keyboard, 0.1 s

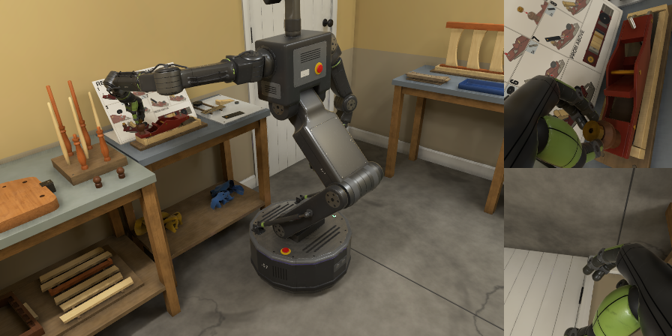R 302 1009 1934, -11 -4 99, -20 98 2, 70, tips 15 5 124, 24 89 125, 6 90 126, -10 40 66, -22 39 60. L -525 563 1534, 1 100 -1, -10 -1 -100, 19, tips 14 -29 124, 23 -63 125, 5 -62 125, -11 -42 56, -22 -42 51. Base. Camera 1443, -3 48 88, 100 7 0

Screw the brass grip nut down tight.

R> x1 L> a1 f2 x15
